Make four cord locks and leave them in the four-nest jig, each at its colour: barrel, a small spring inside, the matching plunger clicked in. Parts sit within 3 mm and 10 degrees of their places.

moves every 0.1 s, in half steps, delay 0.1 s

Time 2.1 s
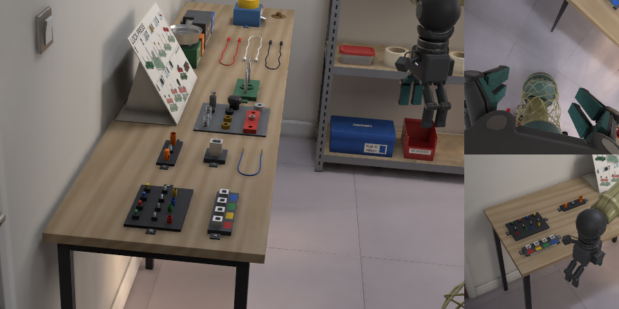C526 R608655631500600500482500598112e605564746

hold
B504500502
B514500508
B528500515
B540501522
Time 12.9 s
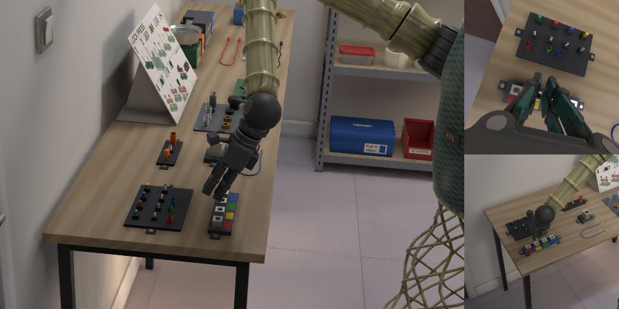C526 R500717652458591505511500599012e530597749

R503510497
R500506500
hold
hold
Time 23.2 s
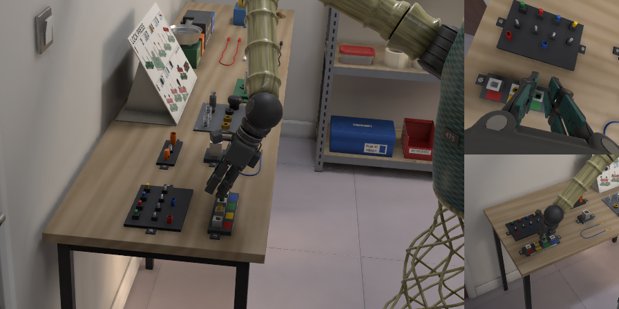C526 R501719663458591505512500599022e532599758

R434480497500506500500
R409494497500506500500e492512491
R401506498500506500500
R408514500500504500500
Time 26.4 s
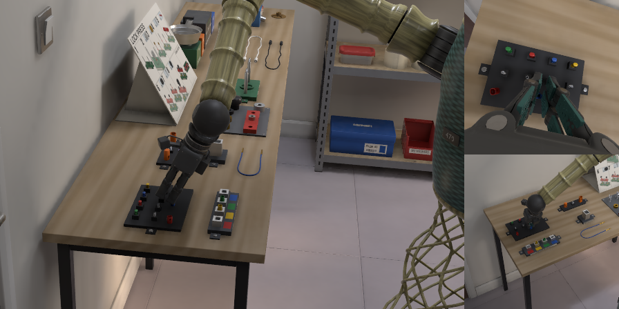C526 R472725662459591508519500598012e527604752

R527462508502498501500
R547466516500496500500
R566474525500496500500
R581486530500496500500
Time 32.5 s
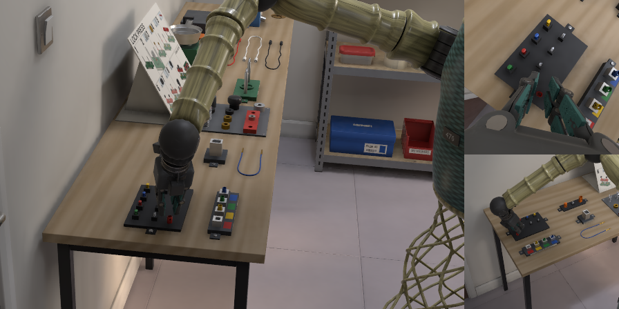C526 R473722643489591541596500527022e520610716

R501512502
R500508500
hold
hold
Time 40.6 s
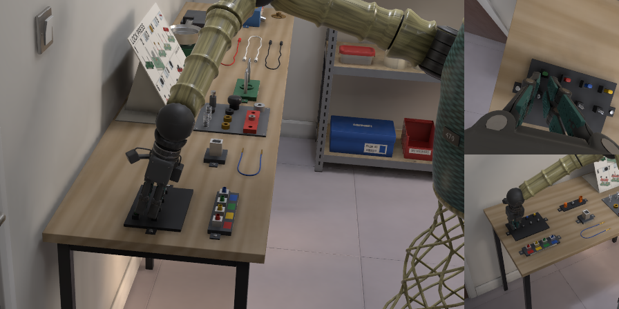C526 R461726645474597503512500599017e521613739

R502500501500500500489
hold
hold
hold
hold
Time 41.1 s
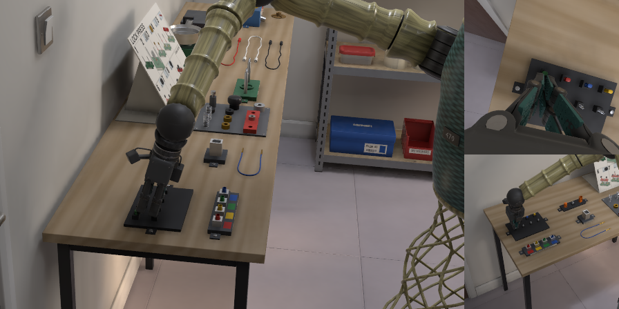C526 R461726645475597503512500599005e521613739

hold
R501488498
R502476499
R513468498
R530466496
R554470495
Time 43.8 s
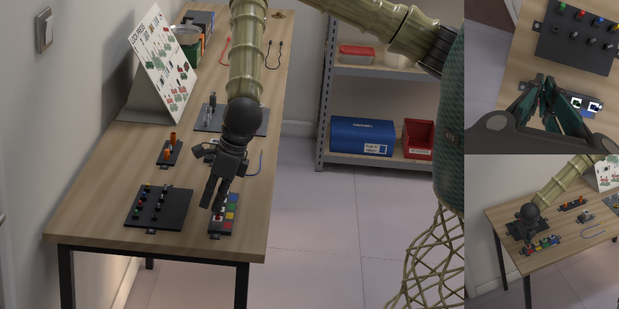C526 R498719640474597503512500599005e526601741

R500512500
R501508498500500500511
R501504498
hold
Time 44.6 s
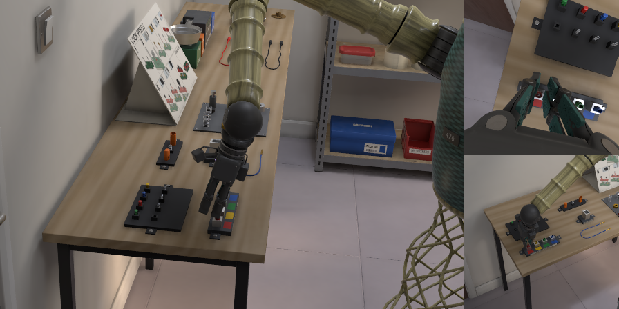C526 R498721640475597503512500599017e525602740

R500478500
R493478504
R479484508
R458492517
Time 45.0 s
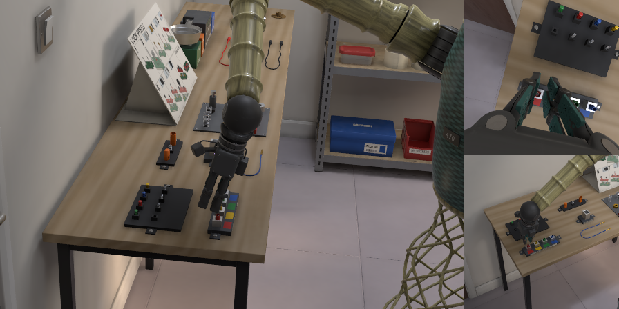C526 R497717641474597503512500599017e526601742

R442498527
R430500532
R424498532
R422500533
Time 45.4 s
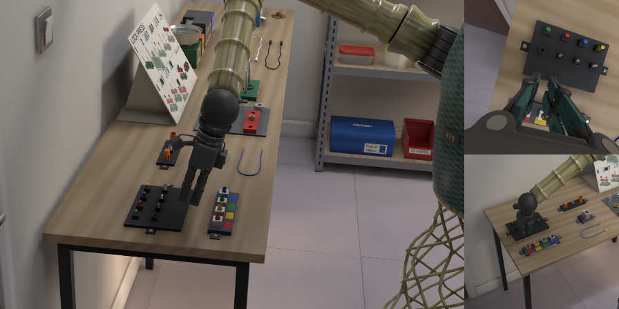C526 R483717647475597503512500599017e526602746

R424500532
R433504530
R442508527
R457516519
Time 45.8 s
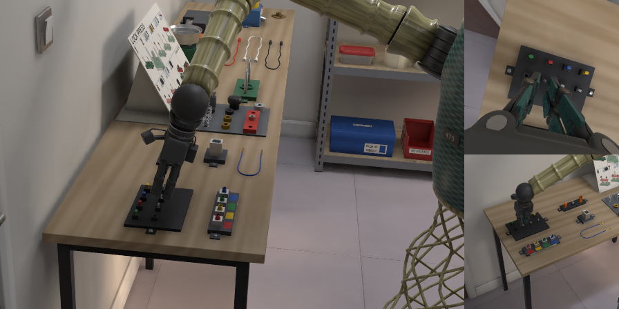C526 R467717654475597503512500599017e526606749

R474520511
R491518504
R498510499
R501504498
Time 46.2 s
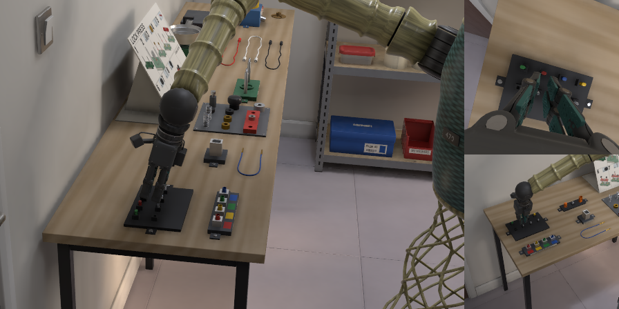C526 R462721656475597503512500599017e525609749

hold
R500502500
hold
hold
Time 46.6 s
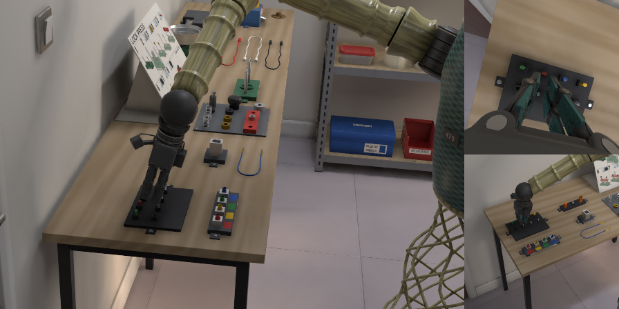C526 R462722656475597503512500599017e525610749

R502498499
hold
hold
R501506498
R501514498
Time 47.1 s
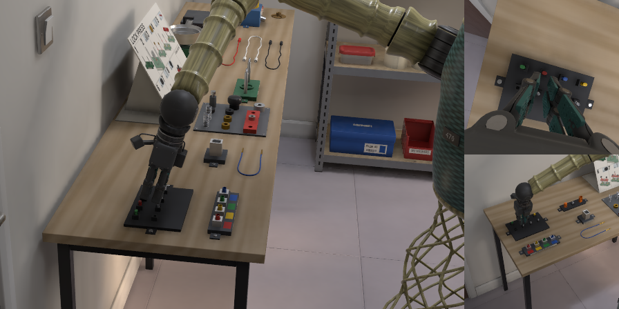C526 R462722656474597503512500599017e525610749

R501516498
R500514500
hold
hold
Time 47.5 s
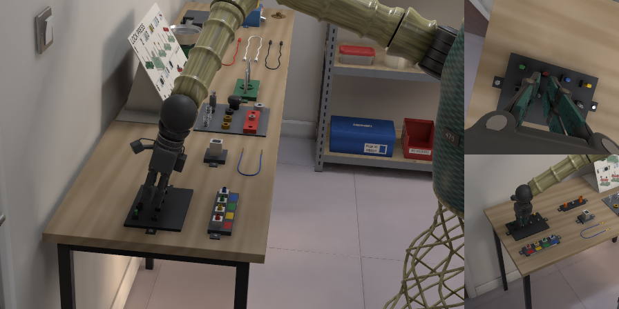C526 R462725656475597503512500599017e524611748

R502498499500500500489
hold
hold
hold
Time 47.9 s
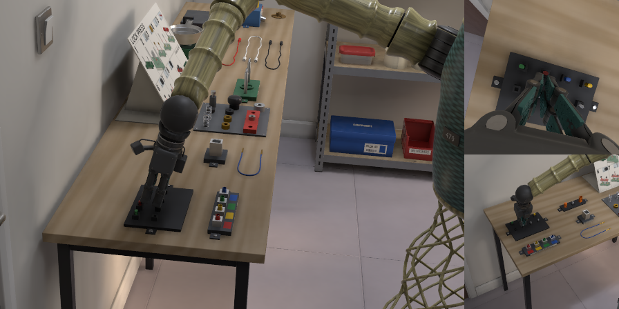C526 R463725656475597503512500599005e524611748

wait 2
R500488500
R502478499e504496509
R513468498
R530466496
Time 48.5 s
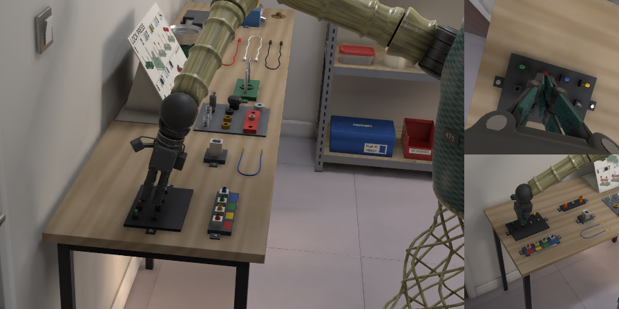C526 R463723656475597503512500599004e524611749

R554472493
R576482491
R591494489
R598498487
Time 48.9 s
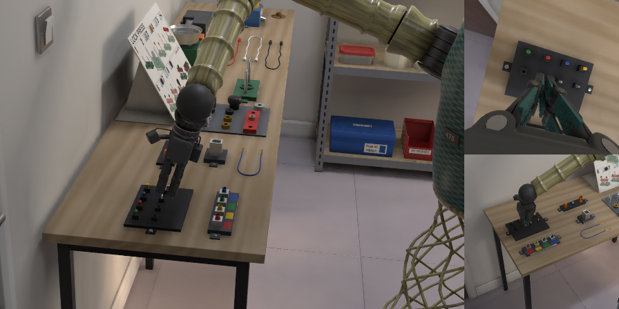C526 R474717654474597503512500599004e527605752

R593500489
R578498489
R557498491
R535498495
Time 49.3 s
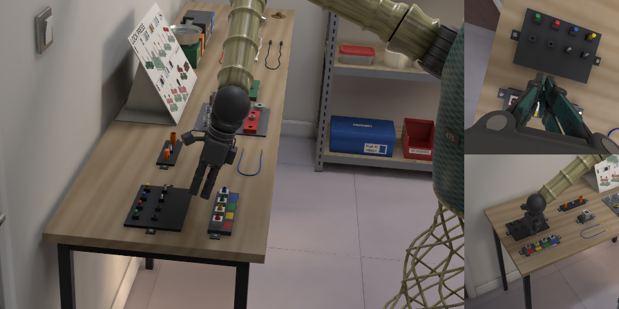C526 R493717652474596503512500599004e529601753

R515500498
R504504499
R501506498
R501504498
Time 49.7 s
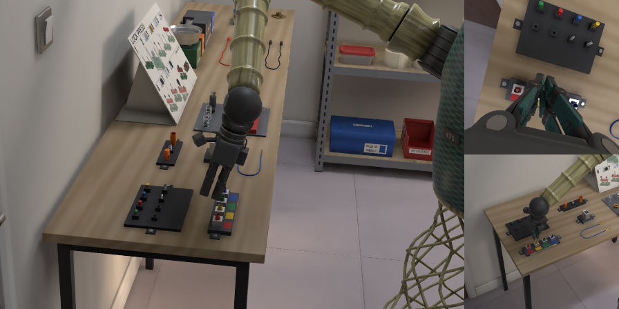C526 R498717652474597503512500599004e529600752

hold
hold
R500500500
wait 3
R502500499
R507504498
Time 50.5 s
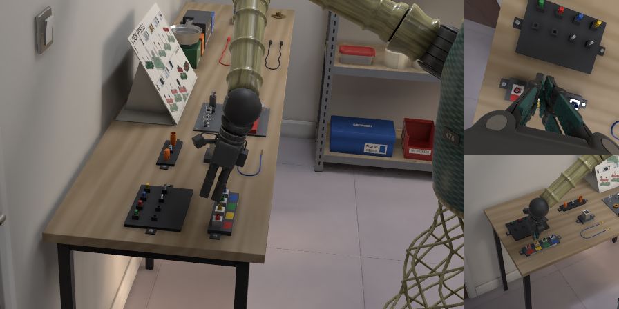C526 R498718652475597503512500599004e529600752

R511506499
R508506500
R504508499
R501510498e496510501
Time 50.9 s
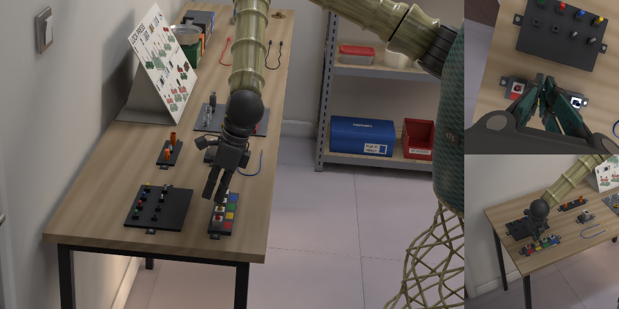C526 R500719652474597503512500599004e529601752

R500510500500500500511
R500508500
hold
hold
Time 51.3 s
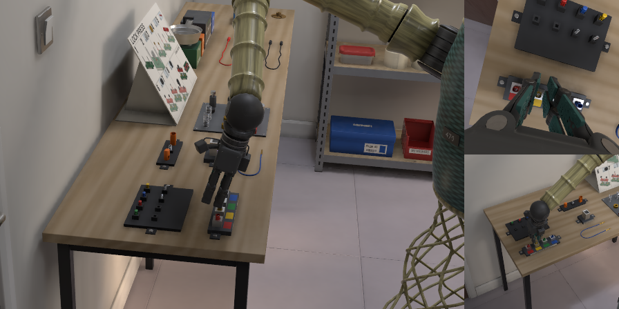C526 R500721652475597503512500599017e528602752

hold
hold
R500488500
R500478500
R491478504
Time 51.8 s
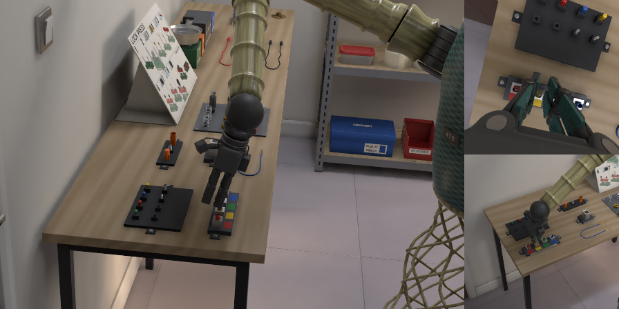C526 R500720652475597503512500599017e528602752

R479484508
R460492517
R443498525
R431500530
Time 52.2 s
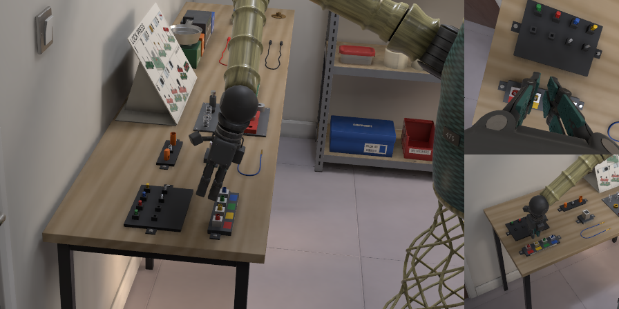C526 R495717654475597503512500599017e529601754

R426500533
R423500534
R423500534
R431502530
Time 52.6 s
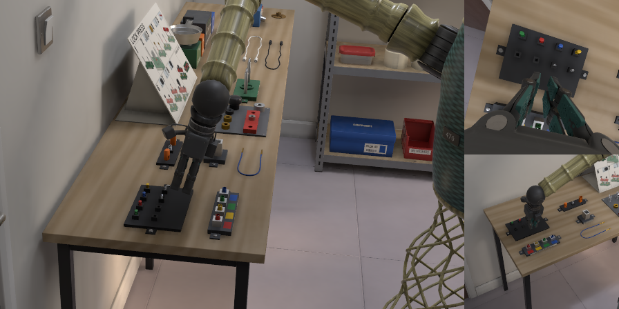C526 R478717661475597503512500599017e529604758

R441506524
R460514517e495520503
R476520510e494520500
R488518505
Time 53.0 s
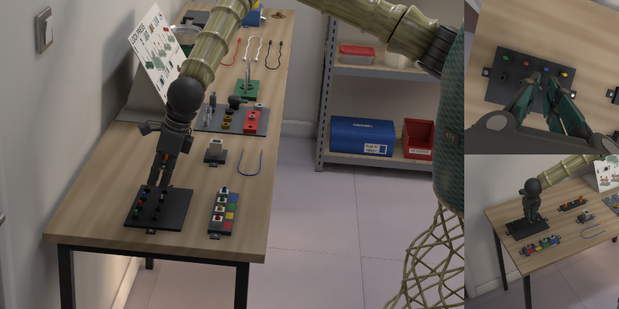C526 R465718666475597503512500599017e529608760

R496510501
R502504499
hold
R502500499
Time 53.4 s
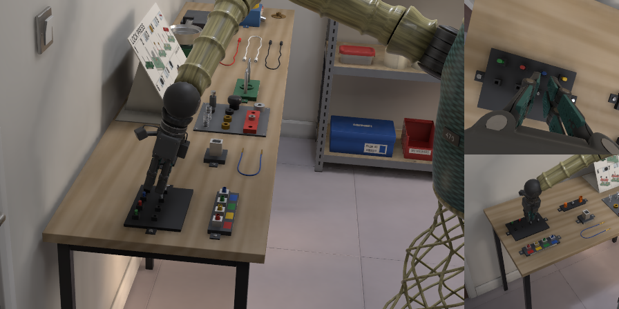C526 R464721667475597503512500599017e528610760

hold
hold
hold
R500510500
R498518499
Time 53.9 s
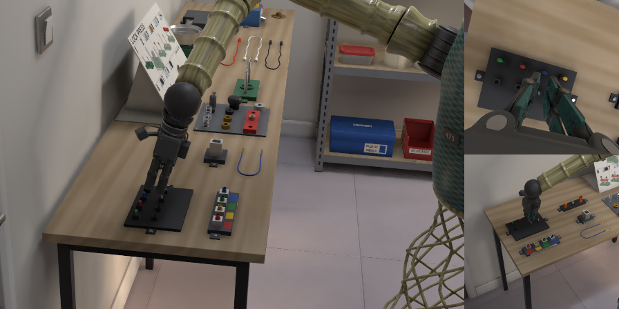C526 R464722667474597503512500599017e528610760

R498520499
R501514498
hold
hold
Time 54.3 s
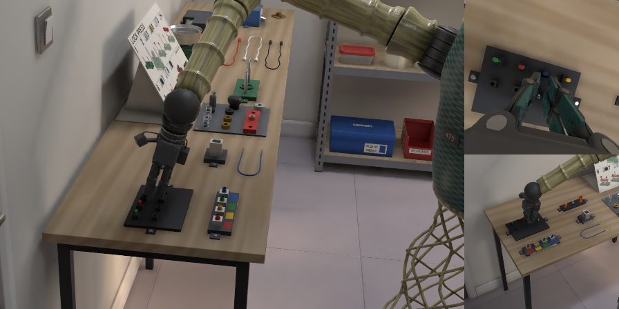C526 R464726667475597503512500599017e527611758

R500498500500500500489
R500500500
hold
hold
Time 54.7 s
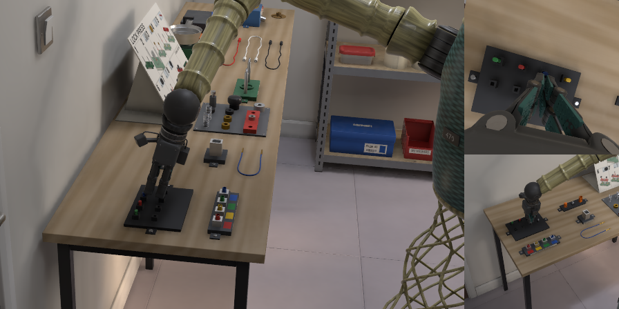C526 R464726667475597503512500599004e527611758

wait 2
R501488498
R502476499
R515468498
R530466496
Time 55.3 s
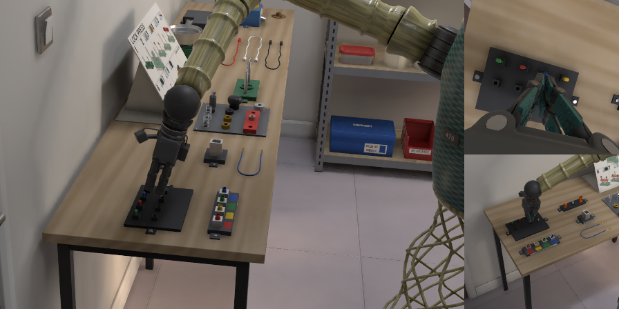C526 R464722667475597503512500599004e528610759

R554472493
R576482491
R592492491
R599496489
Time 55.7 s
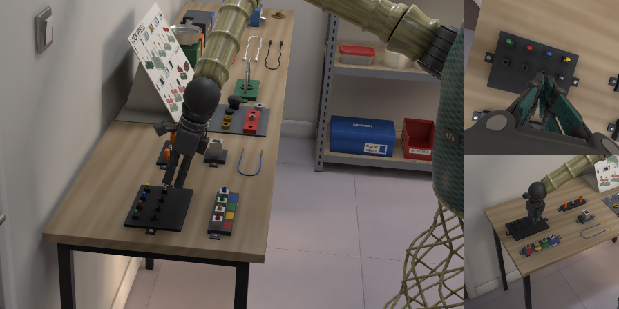C526 R477717665474597503512500599004e530605762

R593500489e508490509
R578500489e505494506
R557498491e503494503
R535496494
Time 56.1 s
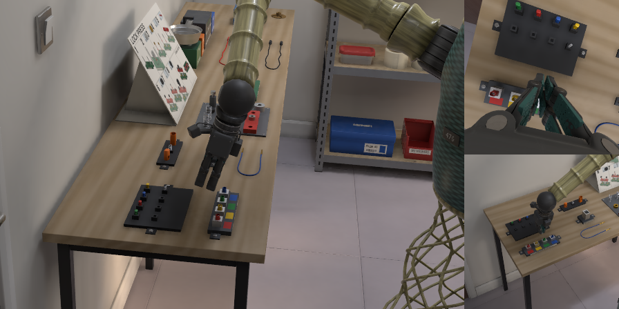C526 R496717663474597503512500599004e533602764

R518500497
R504506499
hold
R498504499
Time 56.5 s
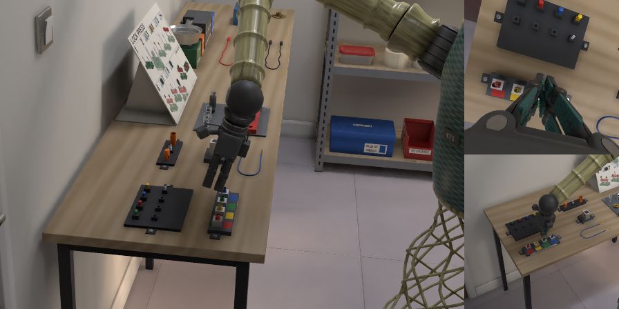C526 R499717663474597503512500599004e533602764

hold
hold
hold
R504500499
R509502498
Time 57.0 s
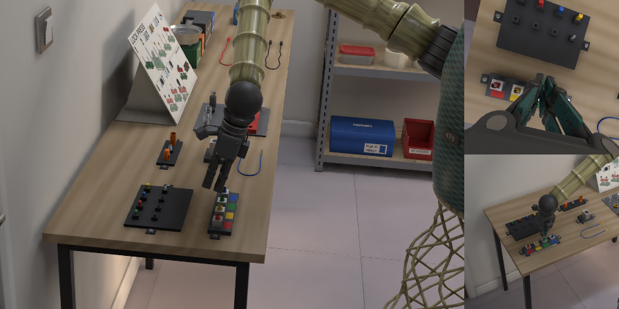C526 R499718663475597503512500599004e532602764

R509504496
R507506498
R504508499
R502510501
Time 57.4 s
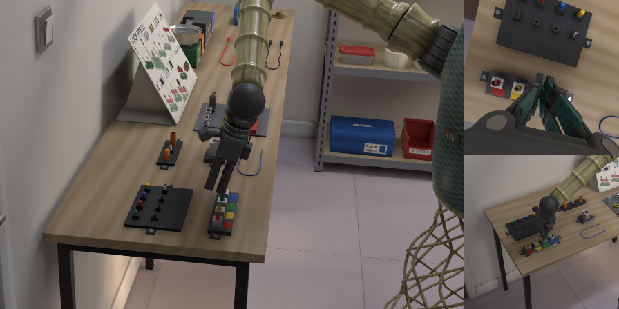C526 R501719663475597503512500599004e532602763

R500510500500500500511
R500508500
hold
hold
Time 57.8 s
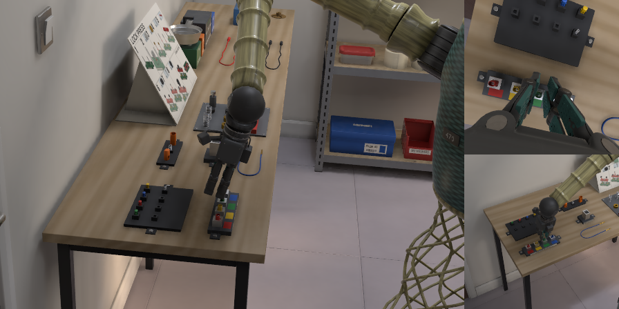C526 R501721663475597503512500599017e532603763

hold
hold
hold
R501488498
R498478499
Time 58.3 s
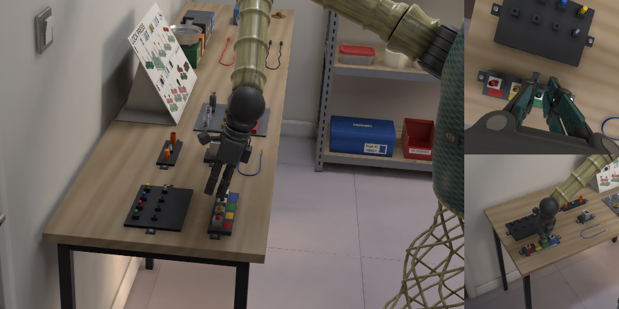C526 R501721663475597503512500599017e532603763

R491480504
R479486508
R460492517
R443496525
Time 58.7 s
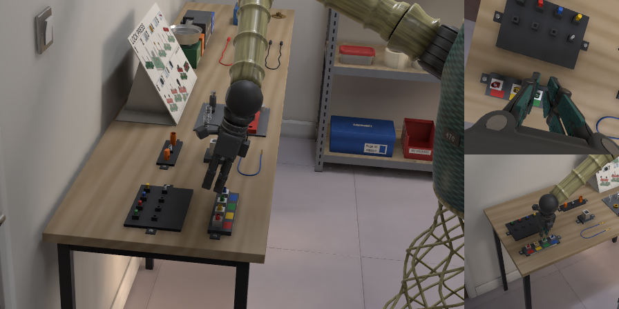C526 R499717664475597503512500599017e533601765

R431500530
R424500532
R422500533
R424500532e499518512
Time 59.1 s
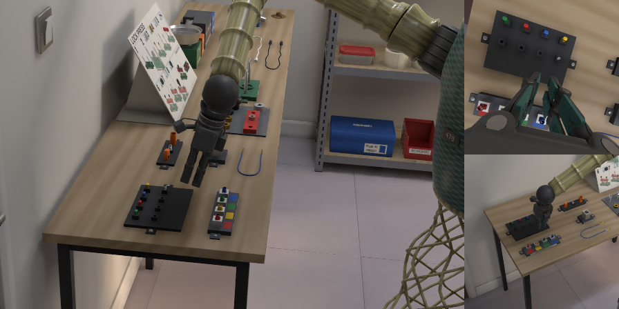C526 R484717670475597503512500599017e534604768

R433502529e497520510
R443508525
R458514517
R474520511
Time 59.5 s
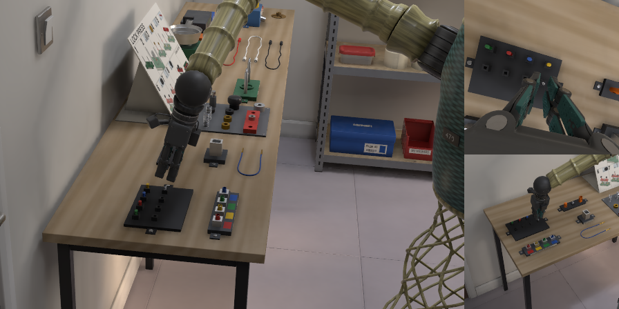C526 R468718676475597503512500599017e533608770

R490518505
R498510501
R501504498
hold
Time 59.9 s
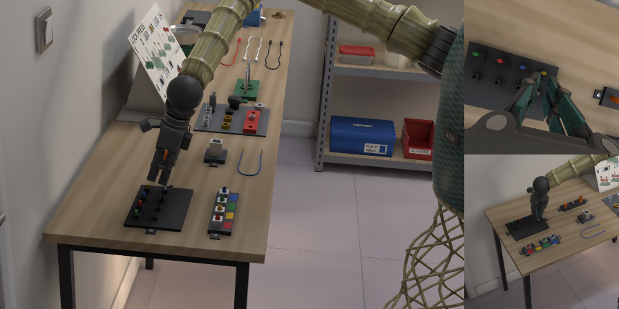C526 R465721678475597503512500599017e532610769

hold
hold
hold
R500508500
R501516498
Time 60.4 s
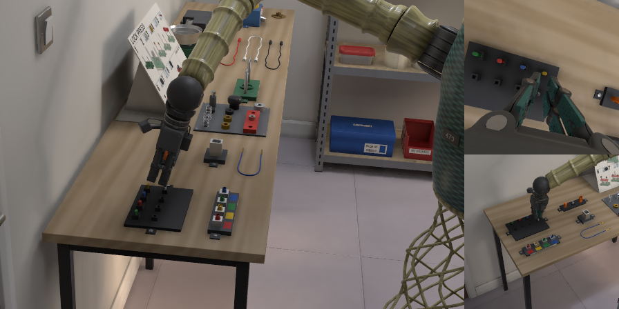C526 R465722678475597503512500599017e532610769

R501518498
R502514501
R502506501
hold
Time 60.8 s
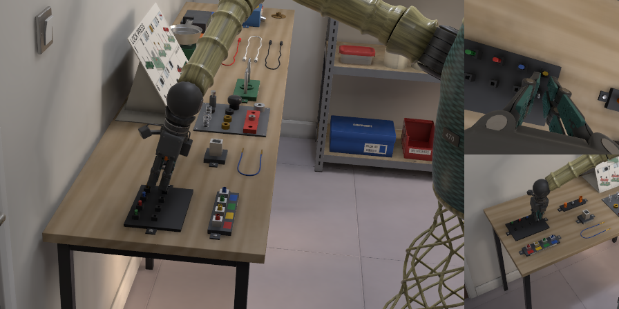C526 R465726678475597503512500599017e531611768

R501498498500500500489
hold
hold
hold
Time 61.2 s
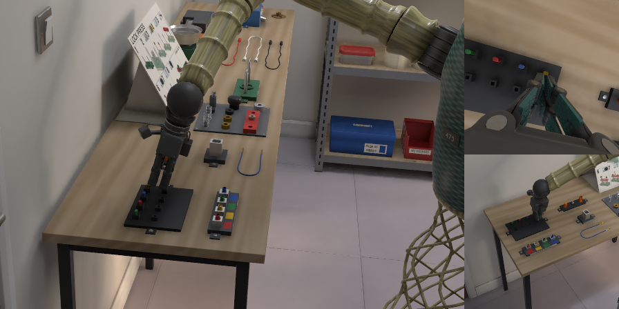C526 R465725678475597503512500599004e531611768

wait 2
R501488498
R502478499
R513468498
R530466496
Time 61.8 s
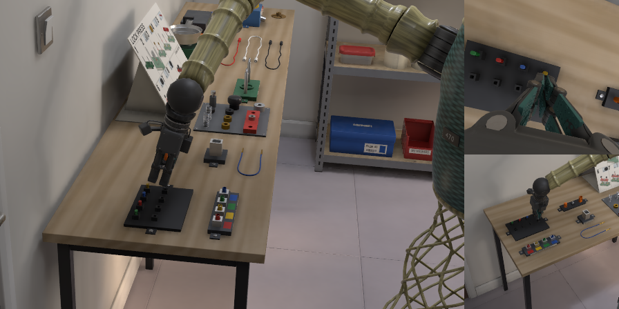C526 R465722678475597503512500599004e531610769

R554472493
R576482491
R591490489
R599498489e512490516
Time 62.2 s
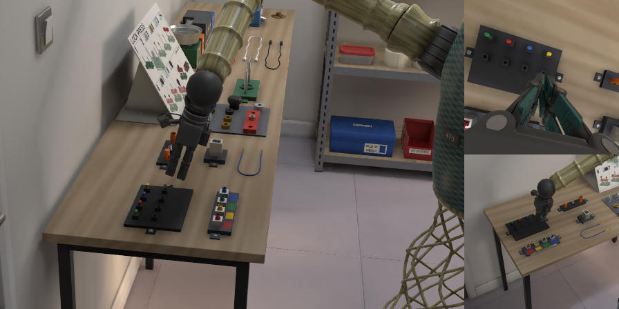C526 R479717676474597503512500599004e535606772

R593500489e510494515
R580500490e507494510
R556498493
R535496495
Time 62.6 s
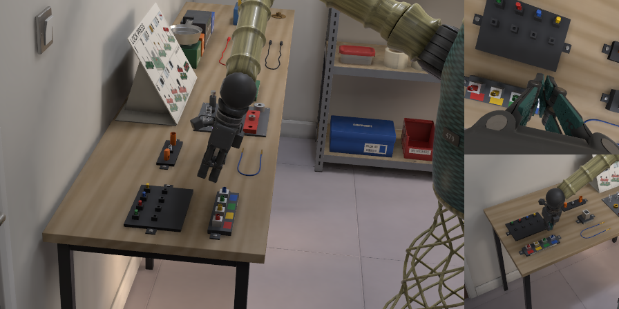C526 R498717675474597503512500599004e537604775

R516500496
R505506497
R500506500
R500504500
